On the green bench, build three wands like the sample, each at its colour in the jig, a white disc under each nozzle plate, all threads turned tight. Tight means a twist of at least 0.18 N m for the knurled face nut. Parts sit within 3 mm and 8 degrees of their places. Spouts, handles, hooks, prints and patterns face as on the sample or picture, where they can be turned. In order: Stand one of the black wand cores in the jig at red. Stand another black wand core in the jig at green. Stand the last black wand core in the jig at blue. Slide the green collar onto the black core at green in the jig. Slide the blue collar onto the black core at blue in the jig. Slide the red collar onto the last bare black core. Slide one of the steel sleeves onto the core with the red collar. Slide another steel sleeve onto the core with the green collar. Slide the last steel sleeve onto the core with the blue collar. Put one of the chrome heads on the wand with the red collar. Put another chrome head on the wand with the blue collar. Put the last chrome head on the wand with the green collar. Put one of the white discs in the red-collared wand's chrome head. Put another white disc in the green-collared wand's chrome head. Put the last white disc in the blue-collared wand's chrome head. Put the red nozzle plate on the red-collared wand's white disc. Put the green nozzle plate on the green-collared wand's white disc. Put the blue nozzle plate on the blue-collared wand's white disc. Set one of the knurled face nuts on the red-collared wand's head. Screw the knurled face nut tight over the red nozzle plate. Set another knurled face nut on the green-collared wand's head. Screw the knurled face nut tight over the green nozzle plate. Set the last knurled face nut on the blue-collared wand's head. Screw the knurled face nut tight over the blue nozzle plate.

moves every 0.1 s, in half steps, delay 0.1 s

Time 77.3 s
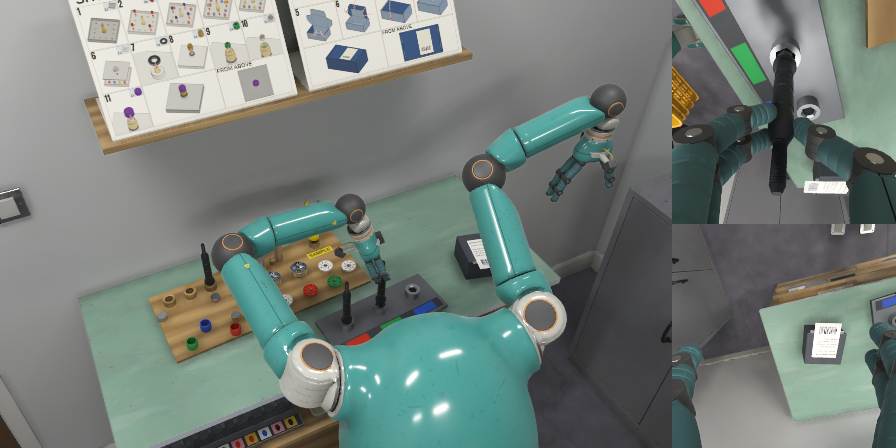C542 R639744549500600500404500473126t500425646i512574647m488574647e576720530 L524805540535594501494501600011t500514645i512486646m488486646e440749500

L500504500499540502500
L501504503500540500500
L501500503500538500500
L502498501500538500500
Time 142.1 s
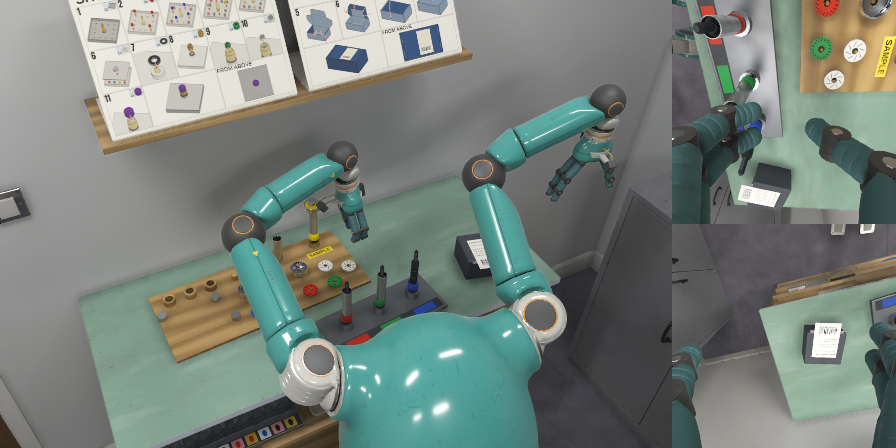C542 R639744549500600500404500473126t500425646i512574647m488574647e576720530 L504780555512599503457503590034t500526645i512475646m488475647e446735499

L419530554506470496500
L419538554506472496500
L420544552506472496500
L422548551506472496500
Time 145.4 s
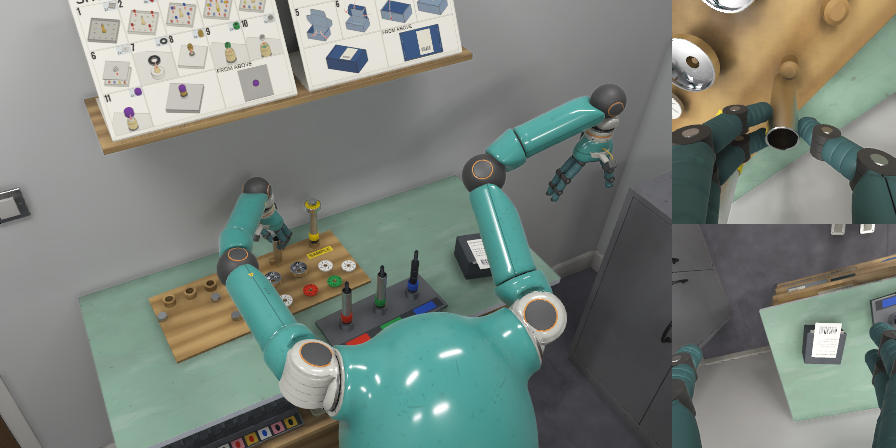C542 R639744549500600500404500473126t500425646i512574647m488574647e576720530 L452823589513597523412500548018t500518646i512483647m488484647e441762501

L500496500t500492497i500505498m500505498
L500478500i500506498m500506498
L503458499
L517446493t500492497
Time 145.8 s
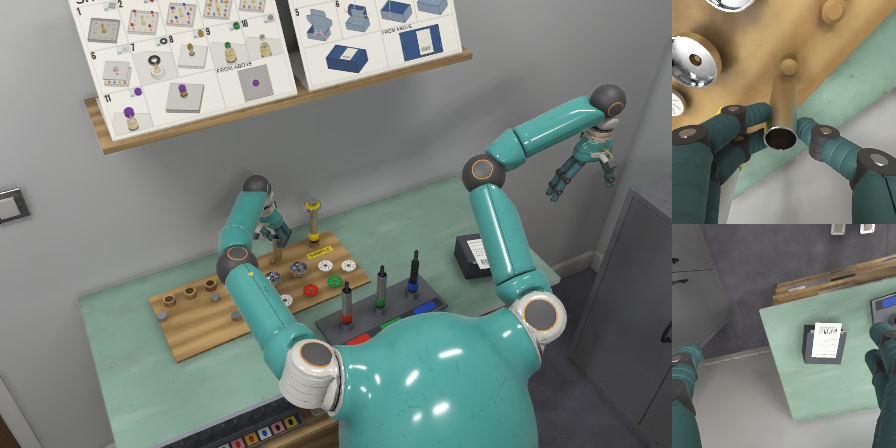C542 R639744549500600500404500473126t500425646i512574647m488574647e576720530 L452820589513597523412500548017t500517645i512482646m488484646e441761501

L534444487i500507498
L559444479500510500500t500491497m500507498
L580448472500520500500t500490496i500508497m500508497
L593452467498526499500
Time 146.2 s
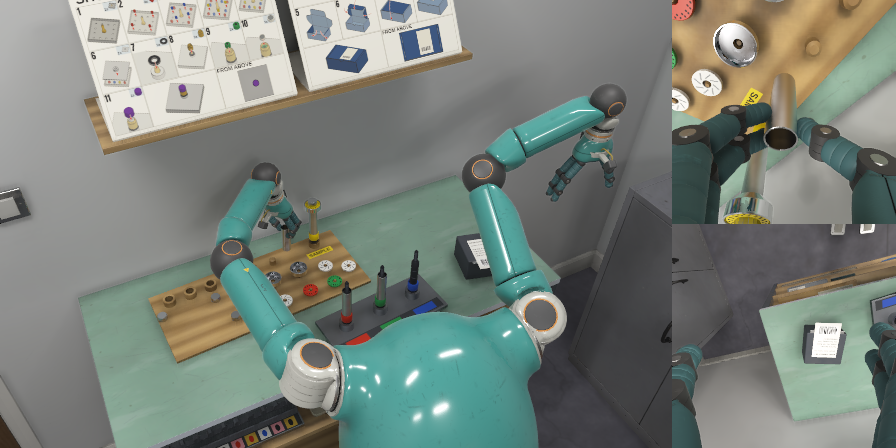C542 R639744549500600500404500473126t500425646i512574647m488574647e576720530 L462808586513596523415500552016t500517645i512483646m488484646e439754500

L596454464498528499500e507466498
L596458464500528500500
L595458466500528500500
L595460466499528497500
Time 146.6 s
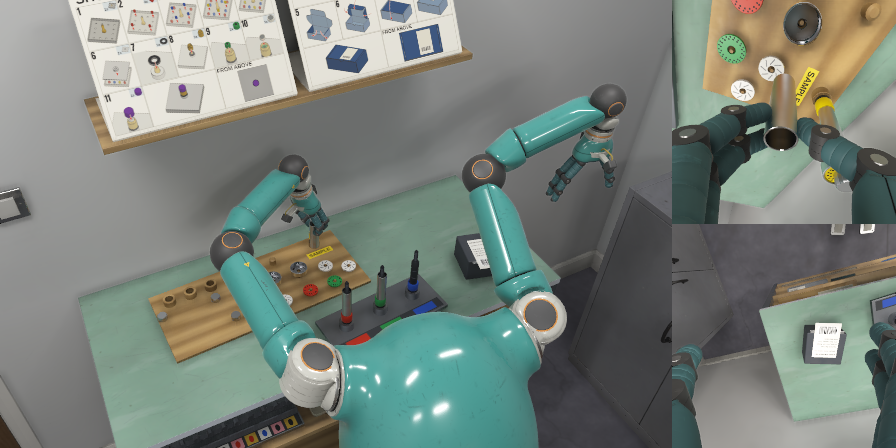C542 R639744549500600500404500473126t500425646i512574647m488574647e576720530 L482798578517597519427499568016t500517645i512483646m488485646e440747499

L595460466499528497500
L596462464500528500500
L596464464500528500500
L595462466500528500500
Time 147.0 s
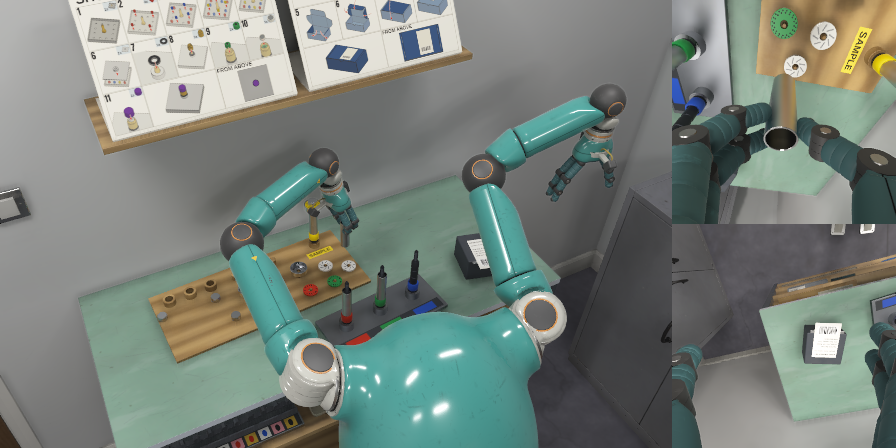C542 R639744549500600500404500473126t500425646i512574647m488574647e576720530 L501791571521597516441500581016t500517645i512483646m488485646e446743501

L595464466500528500500
L600466466498530499500
L598466465498530499500
L600468464501528498500
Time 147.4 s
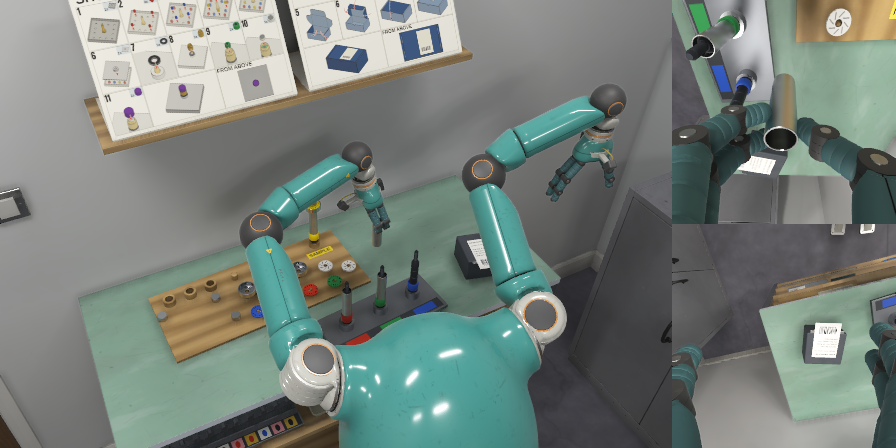C542 R639744549500600500404500473126t500425646i512574647m488574647e576720530 L525782562524597509462500593016t500517645i512483646m488485646e456739505

L598470465501526498500
L583482470500520500500
L564492476500512500500
L536496488
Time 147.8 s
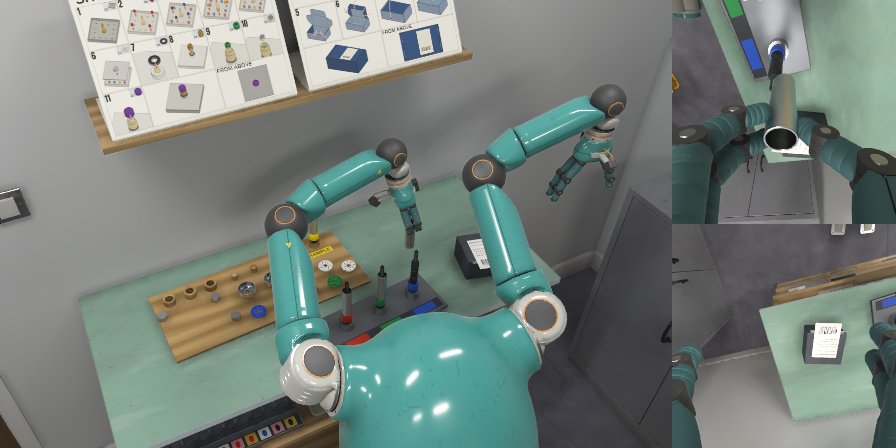C542 R639744549500600500404500473126t500425646i512574647m488574647e576720530 L544777555525597506479500598016t500517645i512483646m488485646e469736508

L512498496
hold
hold
L500514500497500501500
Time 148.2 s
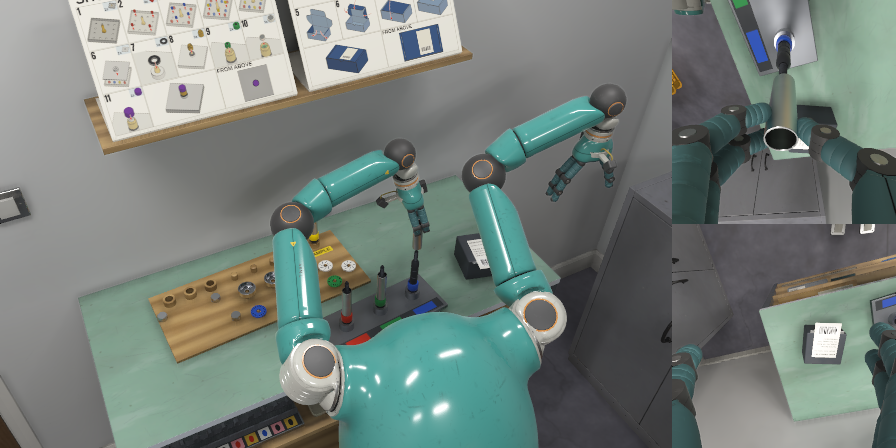C542 R639744549500600500404500473126t500425646i512574647m488574647e576720530 L547777554525597505480500598016t500517645i512483646m488485646e472735508

L500530500497500503500
L500544500
L500550500
L500554500
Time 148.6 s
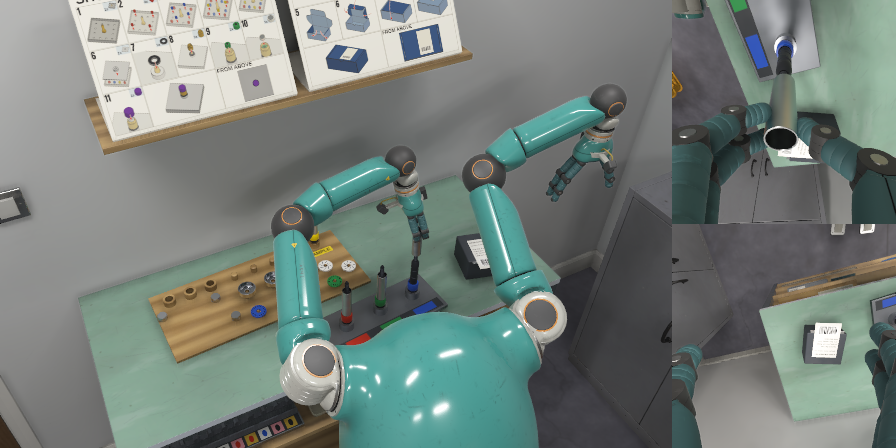C542 R639744549500600500404500473126t500425646i512574647m488574647e576720530 L547784554524597504480501598016t500517645i512483646m488485646e472738509

L500554500
L500564500
L500574500
L500566500
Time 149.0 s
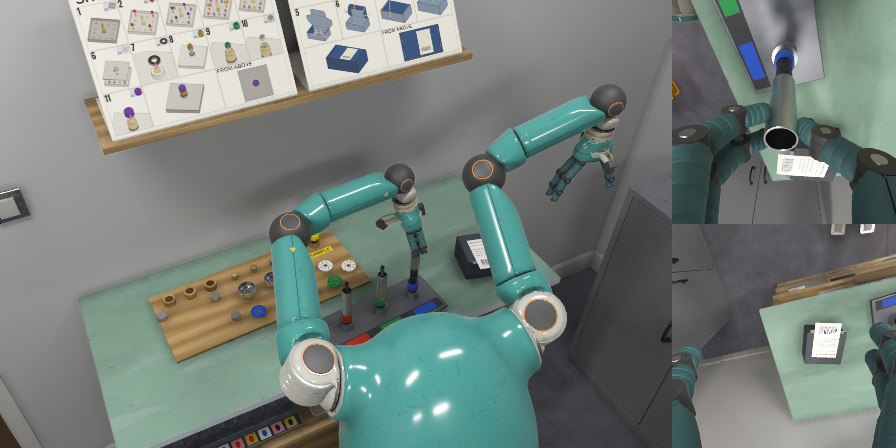C542 R639744549500600500404500473126t500425646i512574647m488574647e576720530 L547797554524597504480501598016t500517645i512483646m488485646e471744510

L500552500
L500540500
L500526500
L498514499
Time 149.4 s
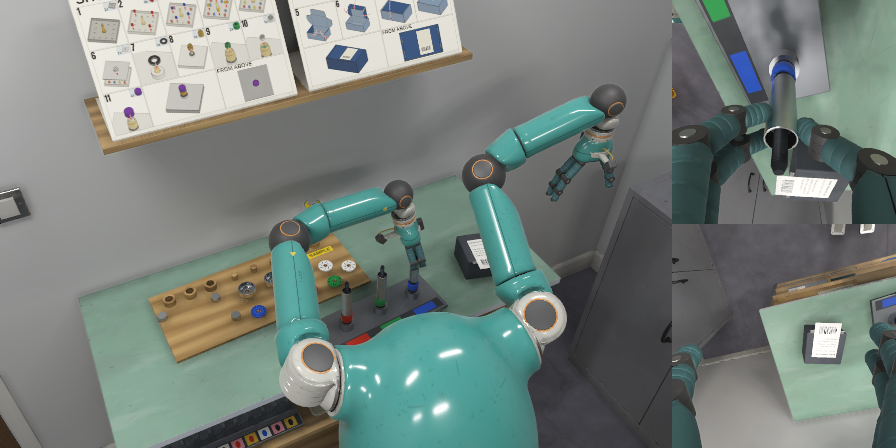C542 R639744549500600500404500473126t500425646i512574647m488574647e576720530 L547808554524597504480501598016t500517645i512483646m488485646e470751512

hold
L500500500
hold
Lt500492497i500506498m500506498
L500500500500502500500t500497499i500502499m500502499
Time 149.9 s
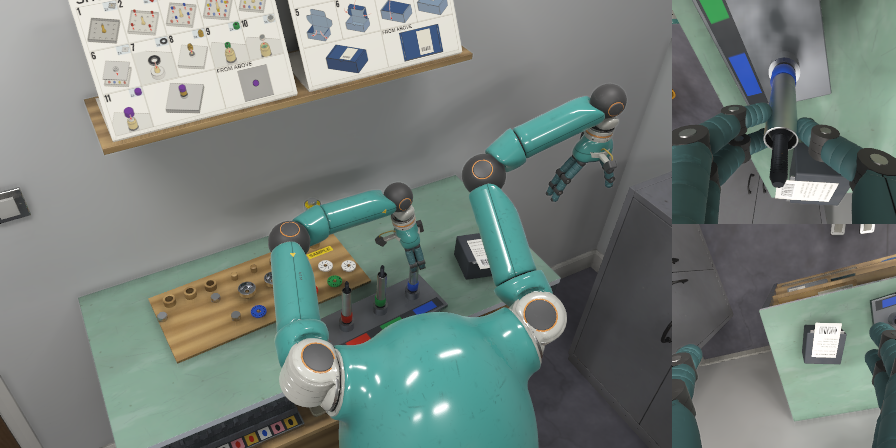C542 R639744549500600500404500473126t500425646i512574647m488574647e576720530 L547809554524597504480501598016t500517645i512483646m488485646e470751512

L500500500500504500500t500501500i500499500m500499500
L500498500t500502500i500498500m500498500
L500492500t500503500i500497500m500497500
L497470501500498500500t500504500i500496500m500496500
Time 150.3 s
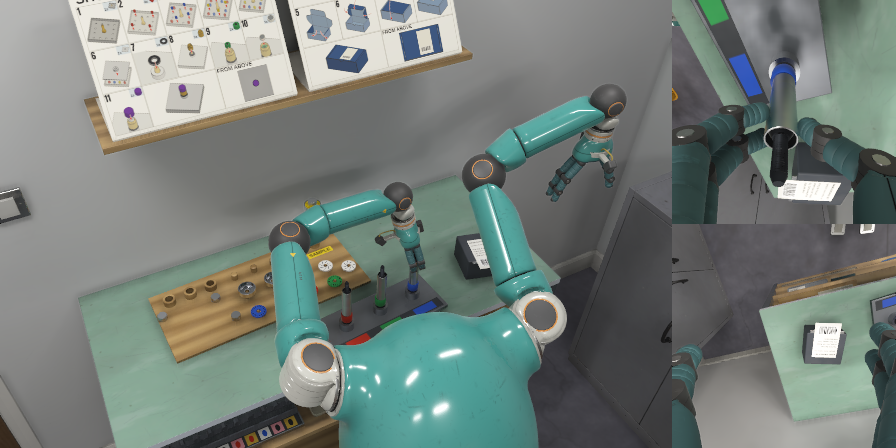C542 R639744549500600500404500473126t500425646i512574647m488574647e576720530 L547809554524597504481501598020t500519645i512481646m488483646e470752512

L489448502t500512500i500488500m500487500
L463434504499498502500t500517500i500484500m500482500
L436432507499498504500
L416450510498500506500
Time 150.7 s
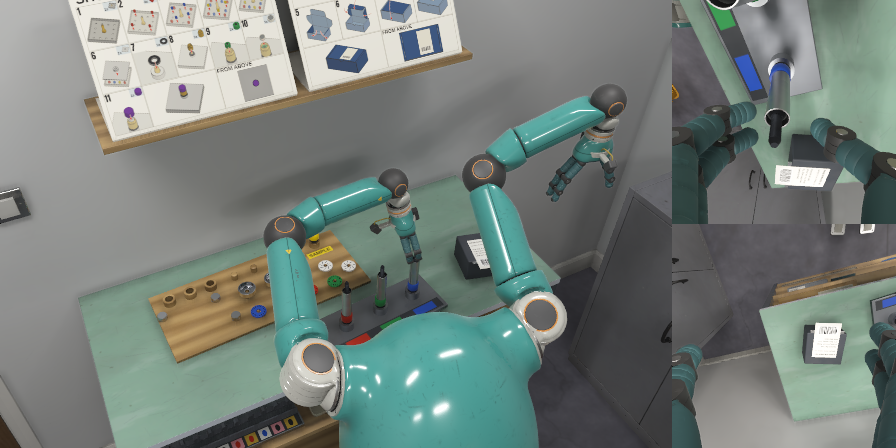C542 R639744549500600500404500473126t500425646i512574647m488574647e576720530 L542797555523597504480501598047t500533645i512468646m488469647e467746510

L402472512498500506500
L396490511499500508500
L396500511499500508500
L396510511498500510500
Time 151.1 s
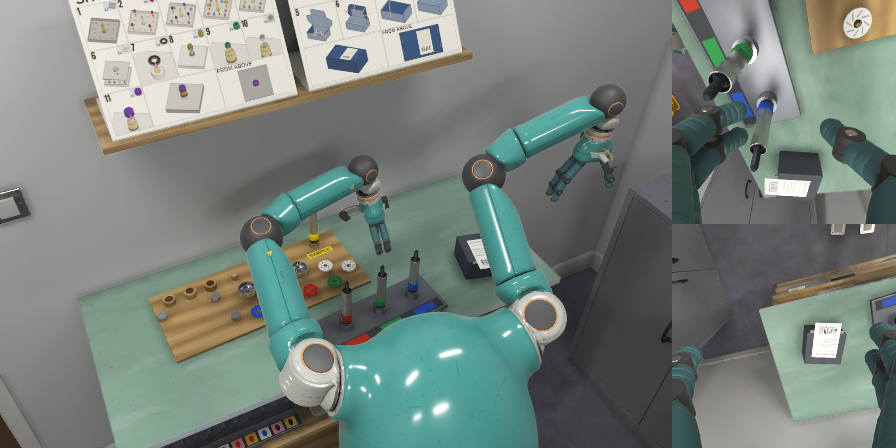C542 R639744549500600500404500473126t500425646i512574647m488574647e576720530 L523792557519598503480501598057t500537645i512464646m488463646e456743506

L397516510498500510500
L397522510497500508500e452502474
L398528512497500508500
L402530512499500508500
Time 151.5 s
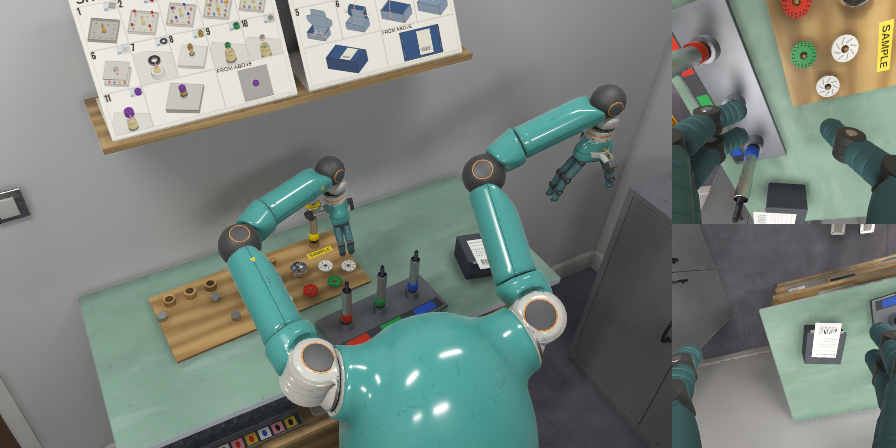C542 R639744549500600500404500473126t500425646i512574647m488574647e576720530 L497796559513599502480501598057t500537645i512464646m488463646e444744501

L403534510499500508500
L403540510499500508500
L403544510499500508500
L405548510499500508500
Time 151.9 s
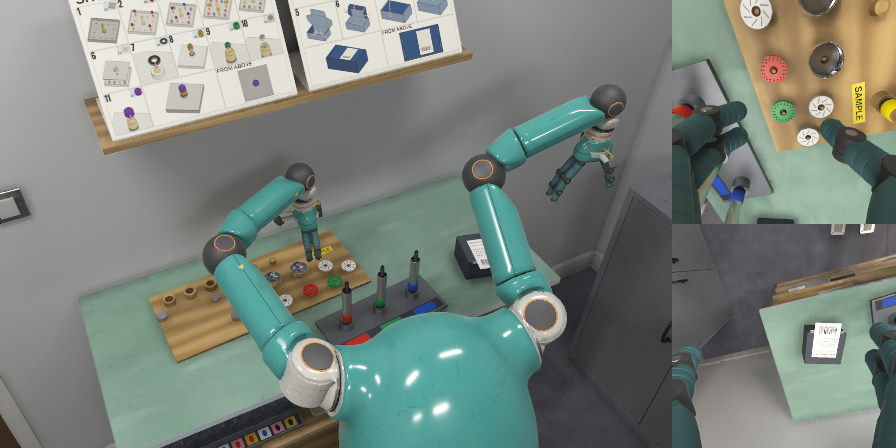C542 R639744549500600500404500473126t500425646i512574647m488574647e576720530 L476804562507600501480500598057t500537645i512464646m488463646e436747496

L411554511499500508500
L418562509499500508500
L425568507500500506500
L445566506
